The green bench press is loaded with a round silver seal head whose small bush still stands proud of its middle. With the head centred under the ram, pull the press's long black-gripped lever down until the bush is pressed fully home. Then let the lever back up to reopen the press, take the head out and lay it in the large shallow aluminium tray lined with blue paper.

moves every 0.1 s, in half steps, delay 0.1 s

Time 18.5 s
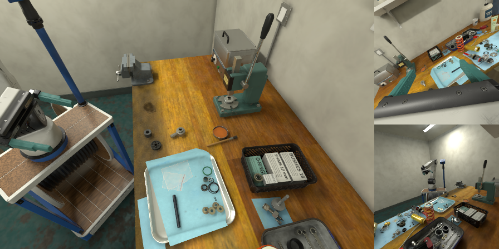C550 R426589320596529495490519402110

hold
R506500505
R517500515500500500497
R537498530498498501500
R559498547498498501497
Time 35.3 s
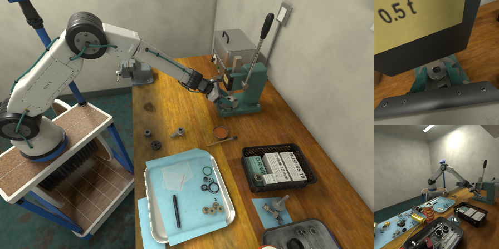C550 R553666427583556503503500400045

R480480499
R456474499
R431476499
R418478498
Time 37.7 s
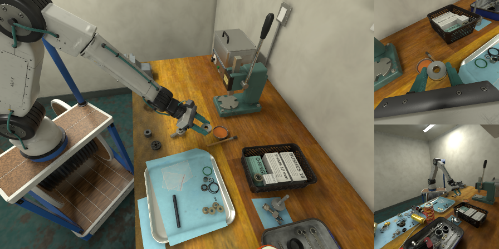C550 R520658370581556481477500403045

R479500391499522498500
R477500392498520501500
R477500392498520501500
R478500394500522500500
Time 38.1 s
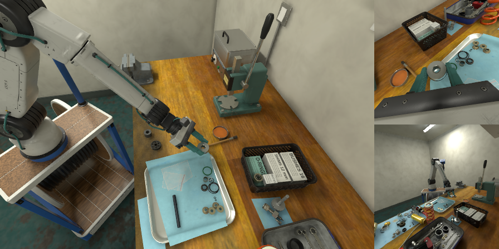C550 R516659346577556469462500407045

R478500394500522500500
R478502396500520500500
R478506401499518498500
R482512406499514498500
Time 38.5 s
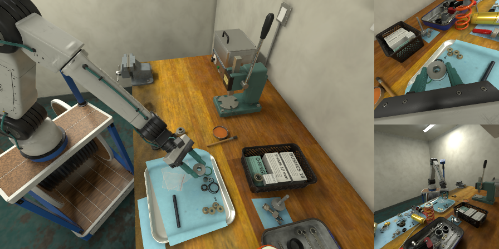C550 R511659323571556458448500414045

R483520415500510500500
R485536432500508500500
R490552454
R494556473
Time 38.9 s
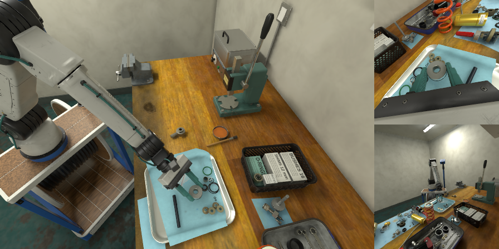C550 R508666306568556453442501418045

R495552486
R498540497
R499528498
R500512500
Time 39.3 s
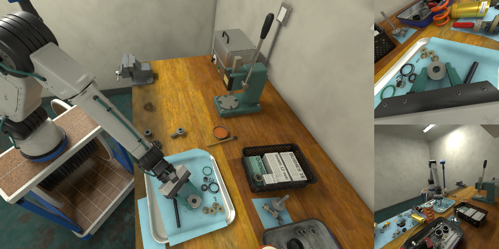C550 R507676303568556452442500418045

hold
hold
hold
R500500500500500500517
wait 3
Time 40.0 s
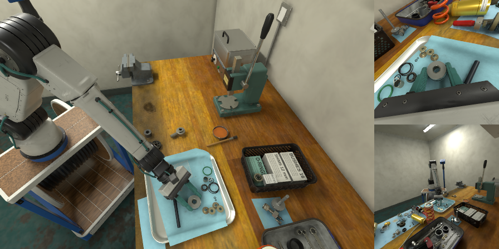C550 R507677303568556452442500418045

hold
hold
R498492501
R495480503
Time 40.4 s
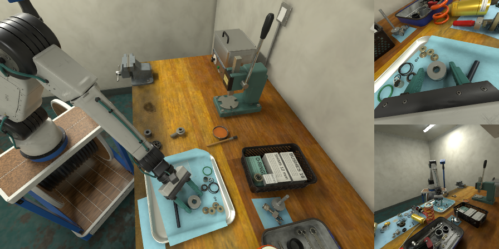C550 R507677303568556452442500418062

R487460509501500502505
R477438516503500505500
R471422522506500508528
R466422525508500512500
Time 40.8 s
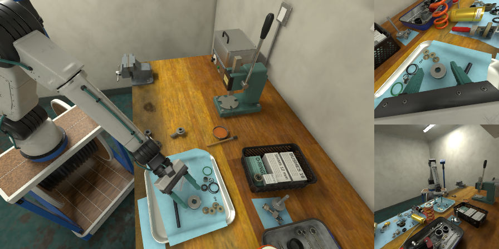C550 R503666306567558453442500418081

R467432523509500513514
R472444519507500510500
R480458516505500507506
R486470512503500505500
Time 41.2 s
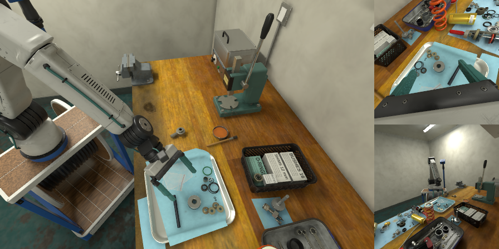C550 R497652310562566457442500418110

R492482506
hold
hold
hold
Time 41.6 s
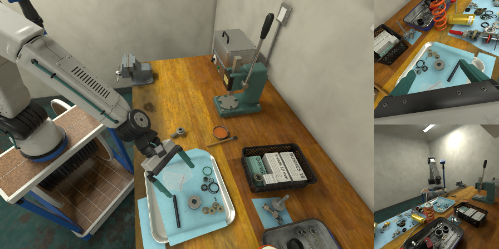C550 R495649312561567457442500418110

hold
hold
hold
hold
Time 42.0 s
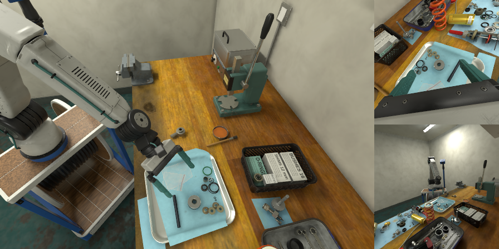C550 R495649312561567457442500418110

hold
hold
hold
hold
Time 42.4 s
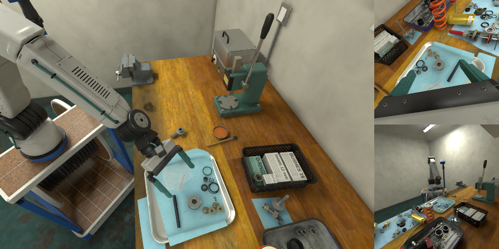C550 R495649311561567457442500418110

done
